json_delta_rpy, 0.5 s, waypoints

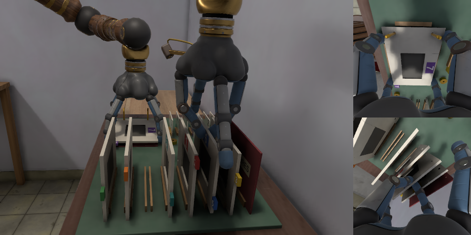R 740 -170 1024, 0 0 -100, 100 0 0, 0, tips 0 -9 178, 126 0 171, 0 10 178, -129 0 171. L 591 115 910, -1 0 -100, 69 72 0, 188, tips 0 108 179, 99 0 180, 3 -100 180, -100 3 180. Base. Camera 613 -627 1217, 13 93 -34, 99 -12 5

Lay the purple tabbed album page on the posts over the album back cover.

{"right": {"position": {"x": -0.1, "y": -0.3, "z": 88.9}, "thumb": {"thumb_x": 0.0, "thumb_y": 20.2, "thumb_z": -14.1}, "index": {"index_x": -10.0, "index_y": 0.0, "index_z": 5.2}, "middle": {"middle_x": 0.0, "middle_y": -29.1, "middle_z": -22.1}, "ring": {"ring_x": 0.0, "ring_y": 0.0, "ring_z": -1.0}}, "left": {"position": {"x": 1.3, "y": -0.1, "z": 39.8}, "rotation": {"roll": 0.0, "pitch": 0.0, "yaw": 0.5}, "grip": 1.00, "thumb": {"thumb_x": 0.0, "thumb_y": 10.3, "thumb_z": -4.2}, "index": {"index_x": 15.5, "index_y": 1.0, "index_z": -4.1}, "middle": {"middle_x": -2.5, "middle_y": -16.1, "middle_z": -4.1}, "ring": {"ring_x": -14.3, "ring_y": -1.7, "ring_z": -4.1}}}
